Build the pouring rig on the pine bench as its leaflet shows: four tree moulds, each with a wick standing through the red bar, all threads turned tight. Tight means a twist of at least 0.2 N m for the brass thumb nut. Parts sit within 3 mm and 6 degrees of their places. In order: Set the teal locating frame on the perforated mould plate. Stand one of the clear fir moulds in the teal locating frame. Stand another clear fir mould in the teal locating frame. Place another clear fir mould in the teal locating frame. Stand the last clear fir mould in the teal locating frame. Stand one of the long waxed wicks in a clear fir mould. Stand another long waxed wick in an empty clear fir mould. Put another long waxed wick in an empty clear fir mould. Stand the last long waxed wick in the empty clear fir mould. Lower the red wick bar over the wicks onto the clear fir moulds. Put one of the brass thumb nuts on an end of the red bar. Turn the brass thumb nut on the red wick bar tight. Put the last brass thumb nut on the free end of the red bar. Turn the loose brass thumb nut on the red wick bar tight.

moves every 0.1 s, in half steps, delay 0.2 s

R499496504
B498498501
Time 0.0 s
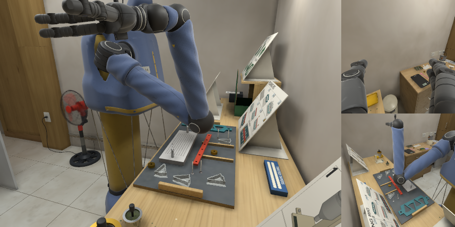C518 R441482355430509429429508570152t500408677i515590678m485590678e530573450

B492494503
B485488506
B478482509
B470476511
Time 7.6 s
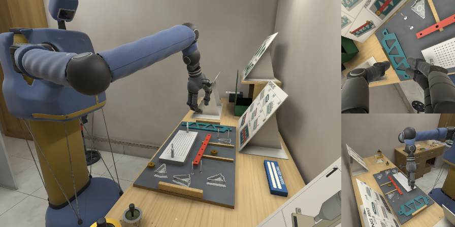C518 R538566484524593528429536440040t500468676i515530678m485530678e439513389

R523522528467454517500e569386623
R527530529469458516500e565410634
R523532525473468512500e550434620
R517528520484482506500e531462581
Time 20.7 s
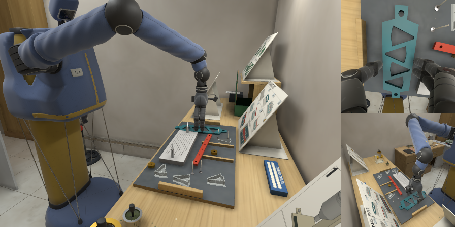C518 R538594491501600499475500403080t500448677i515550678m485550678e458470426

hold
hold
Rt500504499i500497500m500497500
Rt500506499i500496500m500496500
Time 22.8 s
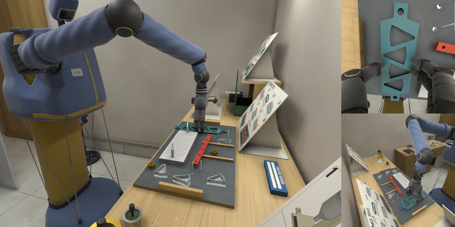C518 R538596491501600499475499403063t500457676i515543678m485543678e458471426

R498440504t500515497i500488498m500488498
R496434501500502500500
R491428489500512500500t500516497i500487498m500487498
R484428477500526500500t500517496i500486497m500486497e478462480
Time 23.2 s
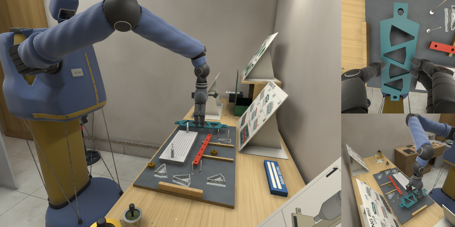C518 R538587491501600500475500403063t500457676i515542678m485542678e457467426

R475442461500540500500e468448474
R466460447501552502500t500519496i500485497m500485497e465462461
R464472444501556502500e468494446
R464478441498558501500t500521495i500483497m500483497e467490452
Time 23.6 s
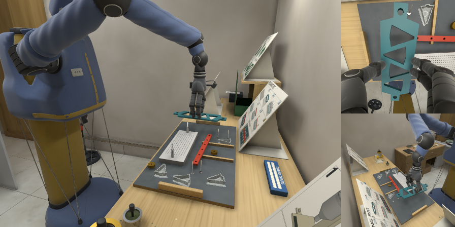C518 R534574484501600499453500412063t500457676i515542678m485542678e451457421

R464484444498558501500e464476460
R464484447498556501500e464490454
R462488446501556502500t500523494i500482496m500482496e466508447
R463492443501556502500e465510446
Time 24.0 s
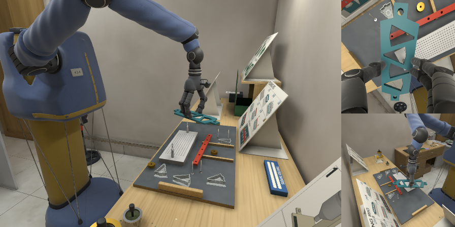C518 R526570471501600499419500441063t500457676i515542678m485542678e442452410

R464494441498556501500t500524494i500481496m500481496e464490460
R464498444498558501500e465488464
R464498447500558503500e463504456
R464500444501556502500
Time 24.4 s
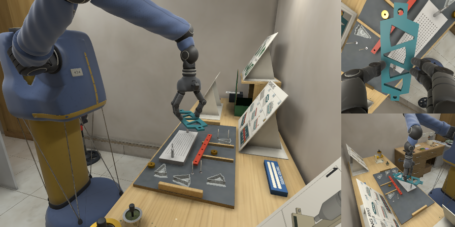C518 R518569458501600499402501480063t500457676i515542678m485542678e433451399

R465504446500552500500
R469506453498548501500
R480514473498530501500
R492522491498514501500
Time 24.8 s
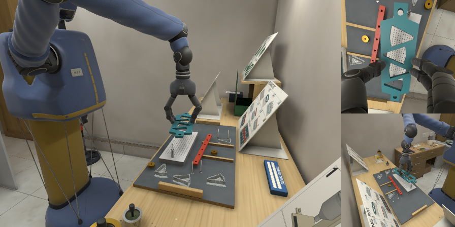C518 R510570446500600500403500522063t500457676i515542678m485542678e424453388

R497516500
hold
hold
hold
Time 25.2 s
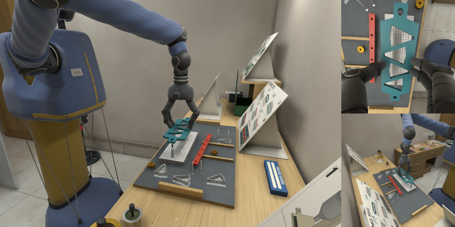C518 R508574443500600500406500533063t500457676i515542678m485542678e422457384

hold
hold
hold
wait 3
R498500501
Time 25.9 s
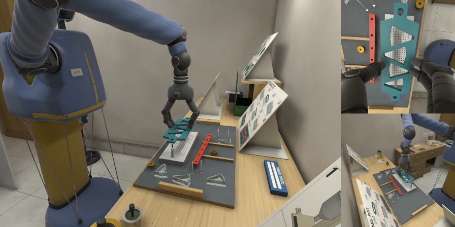C518 R508574443500600500405500533063t500457676i515542678m485542678e422457384

R498504501
R498508501
R500508503
R500512503
R500514503e504508499
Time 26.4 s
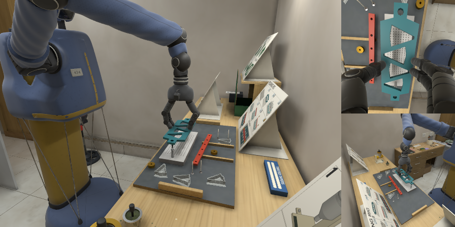C518 R508575443500600500405500532063t500457676i515542678m485542678e423458384

R497516503
R497514503
R498512501
R498508501
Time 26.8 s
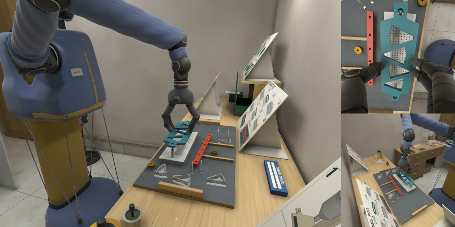C518 R508579443499600500405500532063t500457676i515542678m485542678e423459384

R500506503
R500506503
R498506504
R497508503
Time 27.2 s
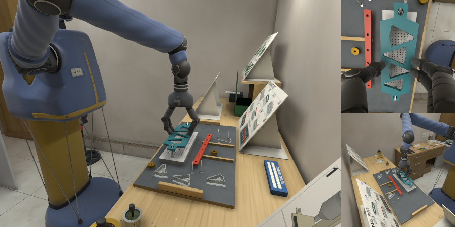C518 R508582443499600500405500532063t500457676i515542678m485542678e424461384

R498512501
R500516503
R500518503
R500518503
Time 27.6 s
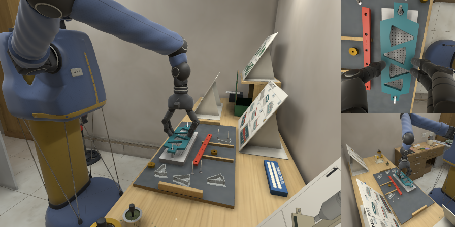C518 R508585443500600500405500532063t500457676i515542678m485542678e425462384

R497514503
R497510503
R498506501
R498504501
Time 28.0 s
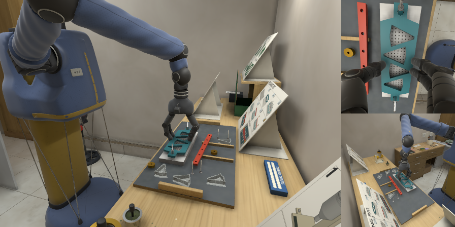C518 R508589443499600500405500532063t500457676i515542678m485542678e426465383

hold
hold
hold
hold
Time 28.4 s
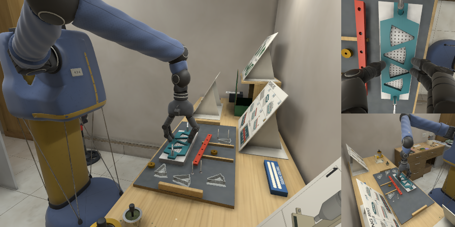C518 R508591443500600500405500532063t500457676i515542678m485542678e426466383

hold
Rt500522495i500483497m500483497
Rt500511498i500491499m500491499
Rt500499500i500501500m500501500
Rt500494500i500504500m500505500
Ri500505500
hold
R500498503i500502500
hold
R500486503
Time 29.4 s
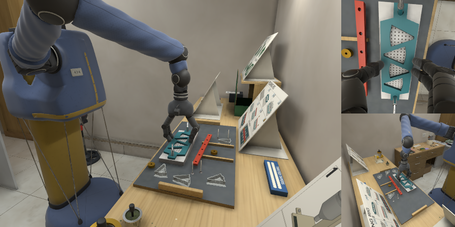C518 R508591443500600500405500532072t500452676i515547678m485547678e426466383

R500464503500504500500e494482502
R511456504500522500500e498480507
R526470507500548500500
R538486508500564500500
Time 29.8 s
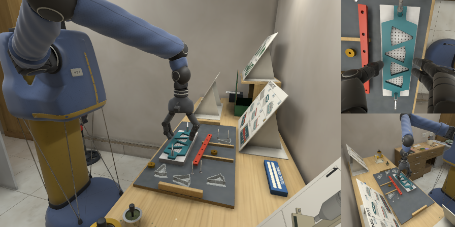C518 R509586443500600500407500536073t500452676i515547678m485547678e425464383

R542494507498570501500e528516521
R540494508498572501500e530494532
R540492511500572500500e528496531
R540492508499572498500e528514524
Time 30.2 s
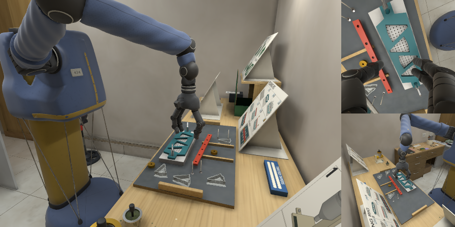C518 R517584444499600500434499575073t500452676i515547678m485547678e429465387

R539494506499572498500e525518521
R540496508499572498500e528504531
R542496509500572500500e527500532
R540496508500572500500
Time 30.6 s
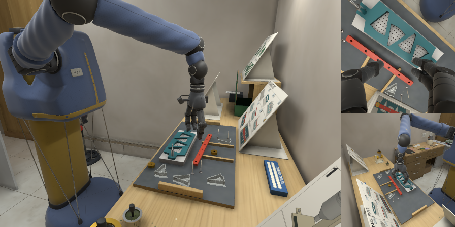C518 R526583445499600500484500599073t500452676i515547678m485547678e435465393

R539498506497572500500e530518530
R541498505499574498500e528504534
R542496509499572498500e527510532
R540498508499572498500e529524528
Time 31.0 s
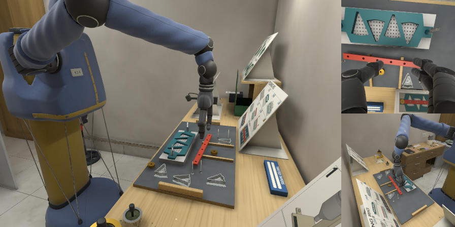C518 R535583446499600500539500592073t500451676i515547678m485547678e441466399

R539502509500572500500e530514535
R540502508500572500500e528514537
R542500509499572498500e530522535
R540502508499572498500e529518538
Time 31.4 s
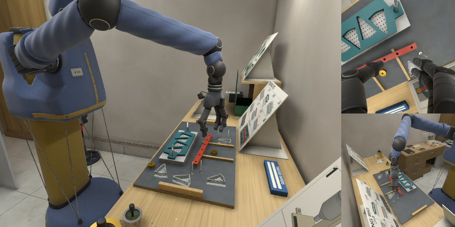C518 R545583447499600501582500558073t500451676i515547678m485547678e446468406

R539502506499572498500e529514541
R538502508499570498500e529524538
R538502508499568498500e530522542
R531508506499556498500e526520538
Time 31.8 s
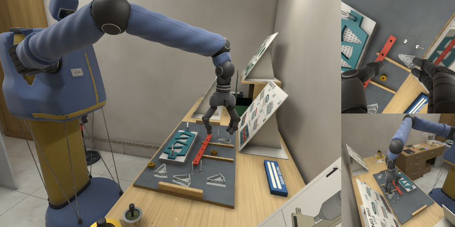C518 R554584448500600501600500506073t500451676i515547678m485547678e452470414

R518514506499534498500e519526523
R507514502499516498500e512524511
R500508503e506512508
Re505508506
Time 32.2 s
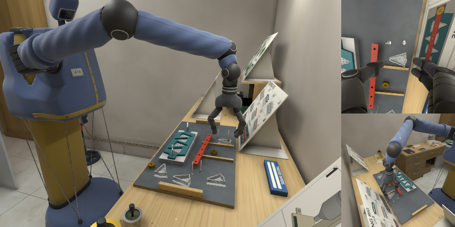C518 R560587449500600500596500471073t500451676i515547678m485547678e456474420

R498496504
R500496503500500500500
hold
hold
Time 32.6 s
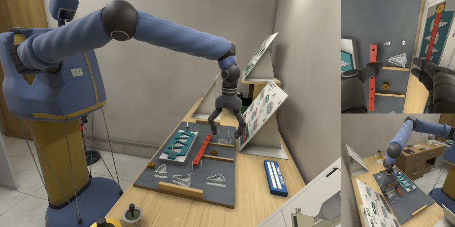C518 R560588449500600500595500470073t500451676i515547678m485547678e457474421

hold
R494514502t500504500i500496500m500496500
R491532505i500497500m500497500
R494536505t500511499i500491499m500491499
R497526503t500503500i500498500m500498500
